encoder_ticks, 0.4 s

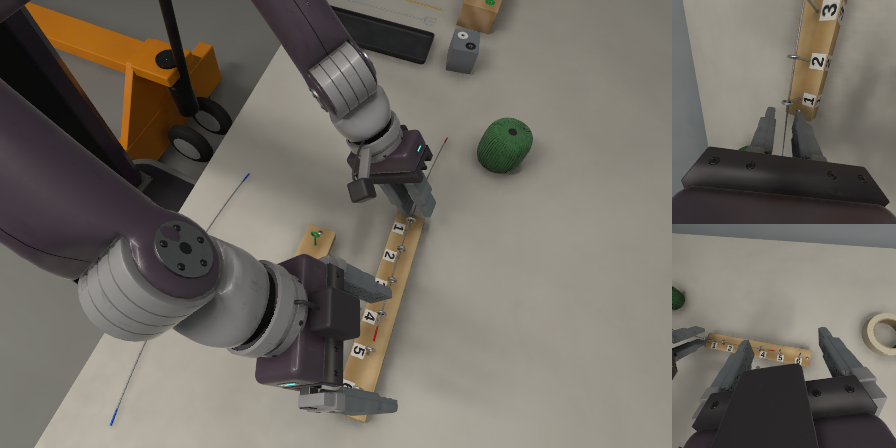R joints 6 55 31 39 55 23 -77, 736 -186 174, 65 26 -72, 42 -90 5, 94. L joints -15 74 28 25 -27 20 130, 712 52 54, 58 1 -81, -81 -4 -58, 26. Torso joints 772. Camera 723 -275 577, -17 42 -89, 90 44 3
2115,2672,2399,2497,2670,2315,1168,94,1880,2885,2372,2333,1742,2275,3524,26,772

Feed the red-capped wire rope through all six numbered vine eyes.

2115,2672,2396,2499,2670,2315,1168,94,1960,2799,2390,2492,2097,2165,3165,26,771
